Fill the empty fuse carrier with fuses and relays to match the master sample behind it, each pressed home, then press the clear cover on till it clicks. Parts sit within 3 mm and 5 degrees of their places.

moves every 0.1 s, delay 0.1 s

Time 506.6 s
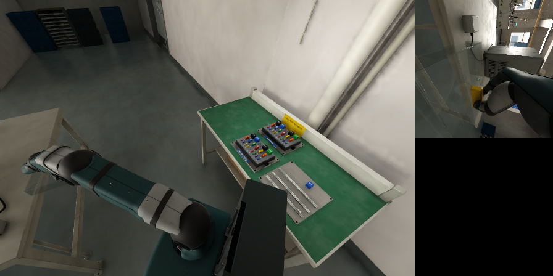C546 R294661364470567568408501460004t517533624i517558626m507545563e411589313 E432546

R500500500500500500500 B532499482
B536499478
R500500502 B540499474
B545499469
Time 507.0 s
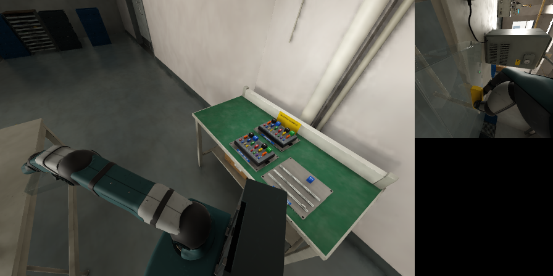C546 R295661364470567568408501460004t517533624i517558626m507545563e412589313 E432546

B549499464
B552499459
B555499455
R501499501 B559499450
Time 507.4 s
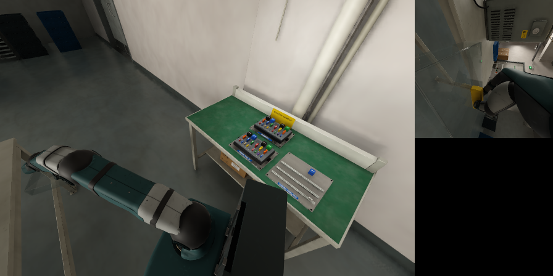C546 R295661364470567568408501460004t517533624i517558626m507545563e412589313 E432546

B561499445
B564499440
B566498436
R500500501 B568498432
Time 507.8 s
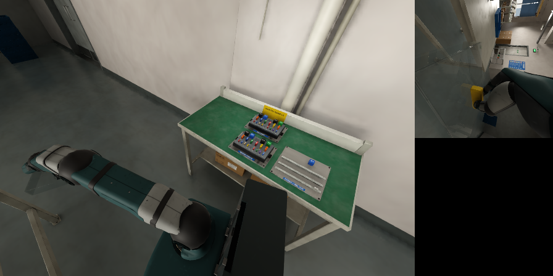C546 R295661365471567568408501460004t517533624i517558626m507545563e412589314 E432546

B569497430
B571497428
R501499501 B572496427
B573496426
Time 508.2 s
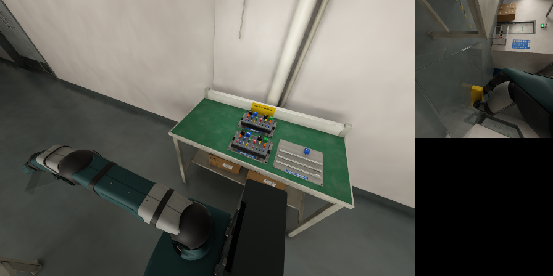C546 R295661365471567568408501460004t517533624i517558626m507545563e412589314 E432546

B573496426
B573496427
B572496427
B571495428
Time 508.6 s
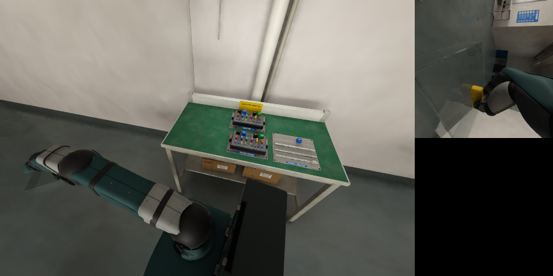C546 R295661365471567568408501460004t517533624i517558626m507545563e412589314 E432546

B570495429
B568496433
B566496435
B564496436
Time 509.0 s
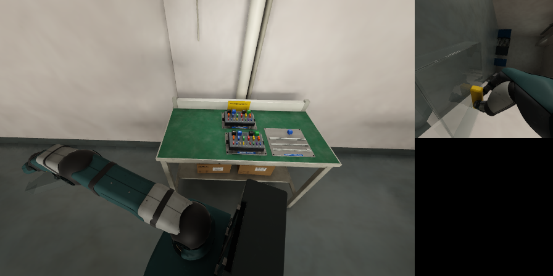C546 R295661365471567568408501460004t517533624i517558626m507545563e412589314 E432546

B562496439
Rt502515496i501484494 B559496443
B556497446
B552497450
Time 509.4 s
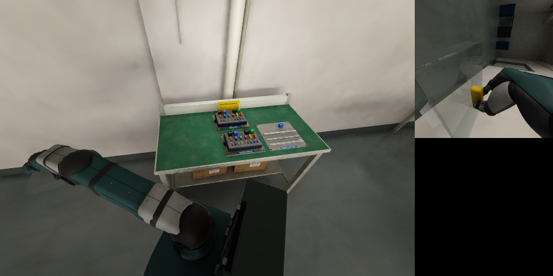C546 R295661365471567568408501460004t517532624i516558626m507545563e412589313 E432546

R500499499 B548497453
B544497457
B540498463
B535498467
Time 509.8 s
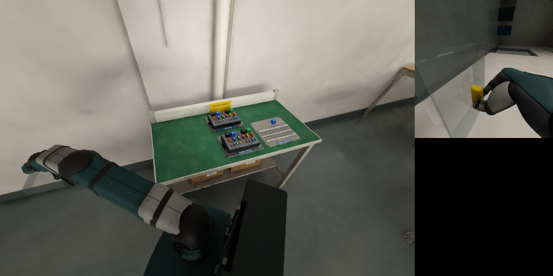C546 R295662364471567568408501460004t518533625i516558626m507545563e412590313 E432546

B530498471
B526499476
R501498499 B522499482
B516499485
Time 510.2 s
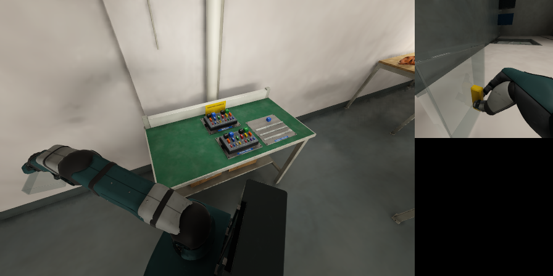C546 R295661364471567568408501460004t518533625i516558626m507545563e412589313 E432546

R500499499t500515495 B511499490
B506499495
hold
hold
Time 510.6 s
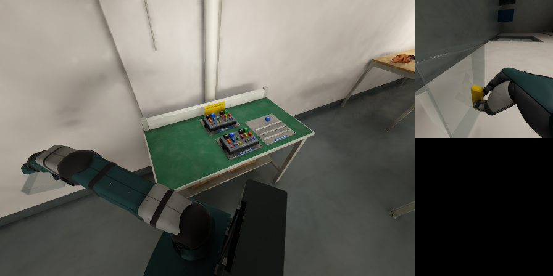C546 R295662364470567568408501460004t517533625i516558626m507545563e412590313 E432546

hold
hold
hold
Rt499515495
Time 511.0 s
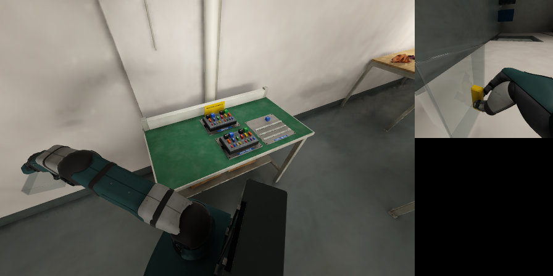C546 R295661364470567568408501460004t517533625i516558626m507545563e412590313 E432546

hold
hold
hold
R508499510500502500500
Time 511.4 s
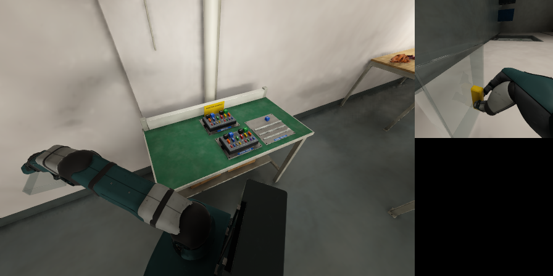C546 R295661364470567568408501460004t516533625i516558626m507545563e412590313 E432546

R517499522500504500500
R524499533500505500500
R529500539500507500500
R531500542500507500500
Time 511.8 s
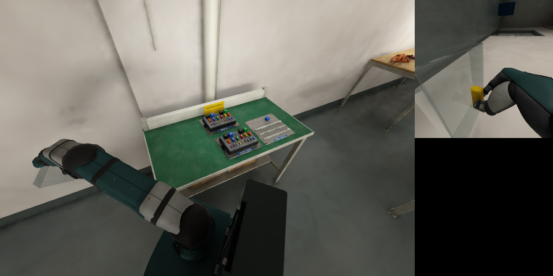C546 R304661377476567570406500467004t516533625i516558626m507545563e416585318 E432546

R531499542500507500500
R532499542500507500500
R533499542500508500500
R533499541500507500500
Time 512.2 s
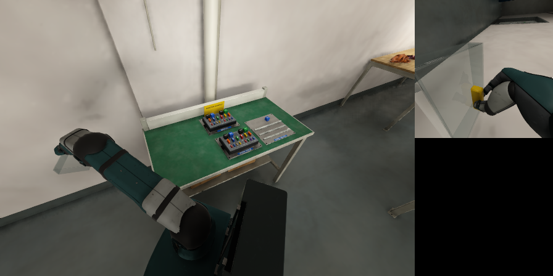C546 R318661395483567573403500478004t516533625i516558626m507545563e421582325 E432546

R536499540500507499500
R538499538500508500500
R540499536500508500500
R540499535500507500500
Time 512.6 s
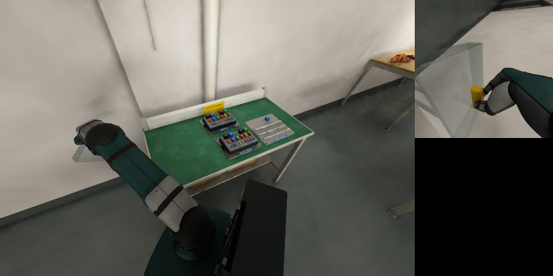C546 R335661412492567574401500489004t516533625i516558626m507545563e427578332 E432546

R541500534500507500500
R541499534500508500500
R541499534500508500500
R543499532500508500500
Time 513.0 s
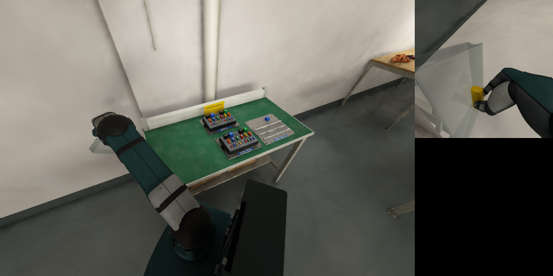C546 R353661426500567574400500501004t516533625i516558626m507545563e434576337 E432546

R544500530500507499500t499515495
R545499527500507499500
R547499525500508500500
R548499525500508500500
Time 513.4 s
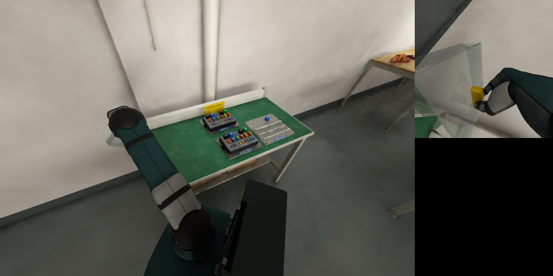C546 R373661438509567574401500512004t515533624i516558626m507545563e442573342 E432546

R547499525500508500500
R548500525500508500500
R550504528500508500500t502518495i502488496
R553503528500508499500
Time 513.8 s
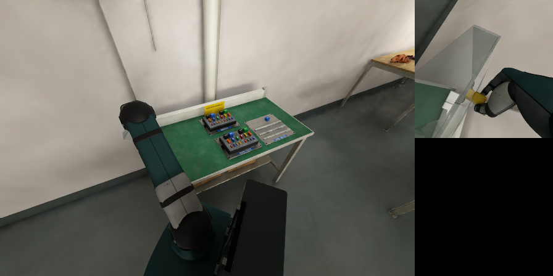C546 R392660447517567572403499523007t511528624i516556625m507545563e449569346 E432546

R557504526500509499500t507520495i502488496
R561503525500509499500
R558501518500509499500t503508497i501493497
R555499514501509500500
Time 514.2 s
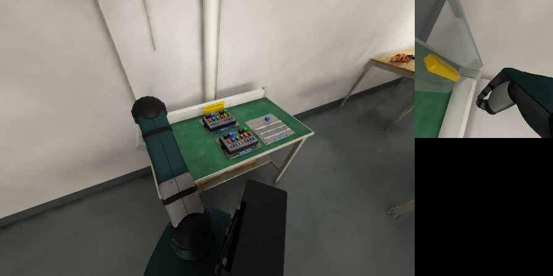C546 R415661455526567569406500535000t514540622i517549623m507545563e458568348 E432546

R544500511500507500500t501499502i499502502m499499512
R523500507
Rt501501502
Rt501504500i500499500
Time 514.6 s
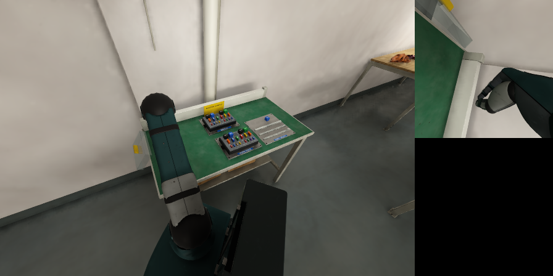C546 R427661458531567568409500541000t514538624i517552625m506543574e462567349 E432546

R500500500t501502500i500499500 B500500500
Rt501507498i501493498m501500499
Rt502510497i502490497m501500497
Rt501509497i501492497
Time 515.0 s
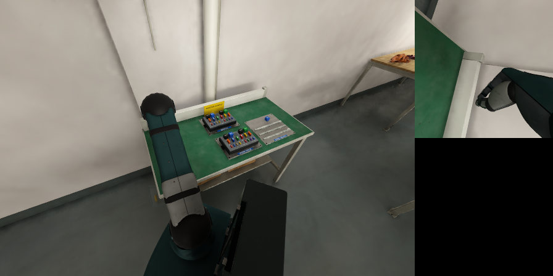C546 R427661458531567568409500541000t515540624i517551625m506544573e462567349 E432546

Rt501504499i501496499m500500497
Rm500500497
Ri501497499m500500497
Rm500500497
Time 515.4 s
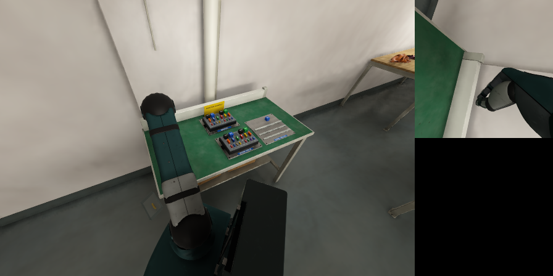C546 R427661458531567568409500541000t515540625i517551625m507544569e462567349 E432546

hold
Rt501503499i500501500m500500501
Rt500503499m500500503
Rm500500505
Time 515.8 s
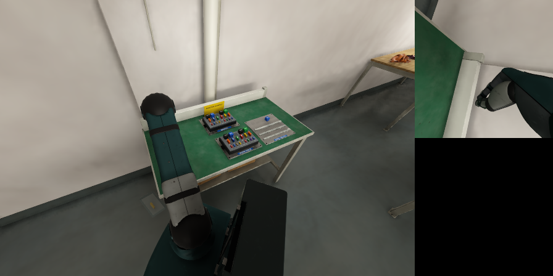C546 R427661458531567568409500541000t515539625i518550625m507544569e462567349 E432546

hold
Ri500502500
Rm500500501
hold
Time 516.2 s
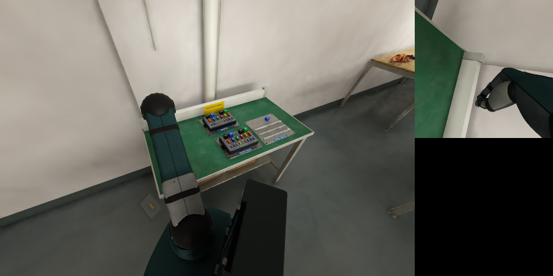C546 R427661458531567568409500541000t514538625i518550625m507544573e462567349 E432546

hold
Rm500500501
hold
hold
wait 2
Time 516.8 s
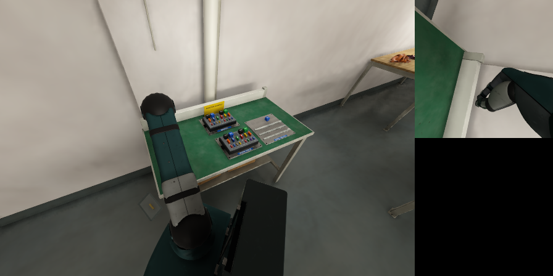C546 R427661458531567568409500541000t514538625i518550625m507544573e462567349 E432546

hold
hold
hold
hold
Rt501503499
hold
hold
Rt500503499
hold
Rm500500499
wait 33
Ri500503500
hold
hold
hold
hold
hold
hold
hold
hold
hold
hold
hold
hold
hold
hold
R495499488498501503500
R489498474496501506500t500498499i499507501
R483496463495502508500t500491499i498516502m500500501
R480497456494502509500t500487499i498518501
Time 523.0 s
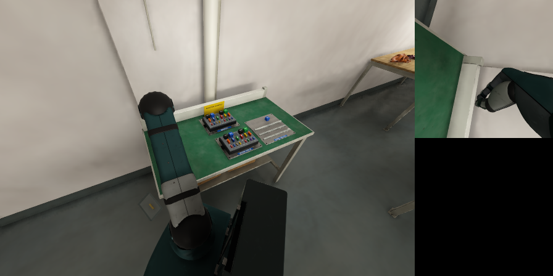C546 R423661450528571565410497542000t514538624i518551626m507544573e461561345 E432546

R479497453493502509500t500489500i498516500
R478497453492502509500t500494500i499508498
R478497453492502509500i499503499
R478497453491502509500t501501500
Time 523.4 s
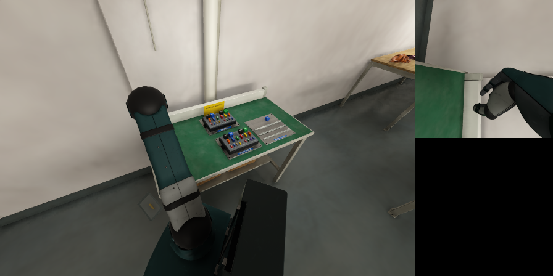C546 R414660429518581556412488546014t514526624i516567626m507544574e459553335 E432546

R478497452491502509500
R478498452491501509500
R477498452491501508500
R477498453491501508500
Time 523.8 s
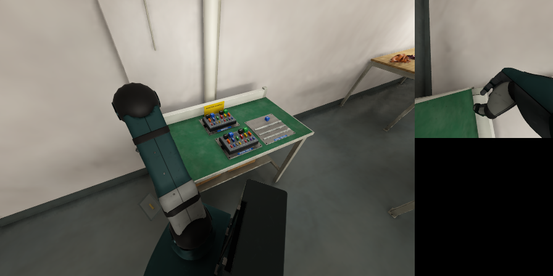C546 R404659408508589545415483550013t515527624i515567626m507544574e458547326 E432546

R477497452491501507500
R477497452490500507500
R477498452490500507500
R476498452490500506500t500501501
